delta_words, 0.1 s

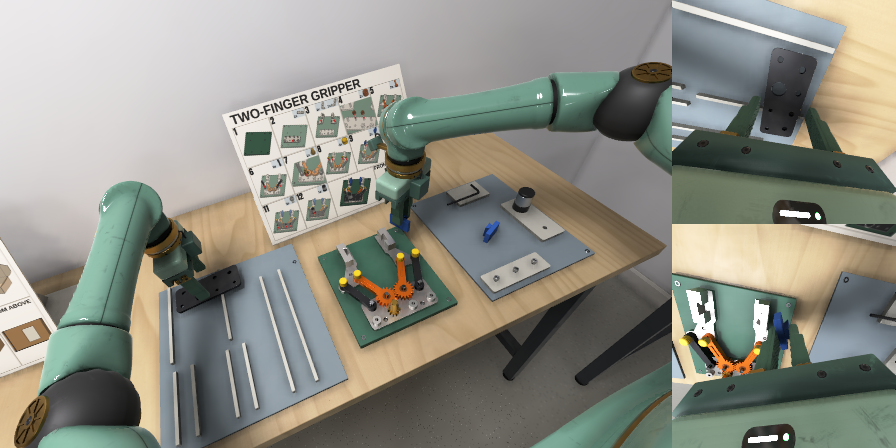R 87 479 473, 0 100 1, 69 -1 72, 16. L -326 513 366, 10 99 4, -39 0 92, 64. Base. Camera 556, -7 72 69, 99 10 0

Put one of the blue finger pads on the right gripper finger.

R left 31 up 2 near 15 cw 18 tipleft 1 close 16 L right 0 B500500500
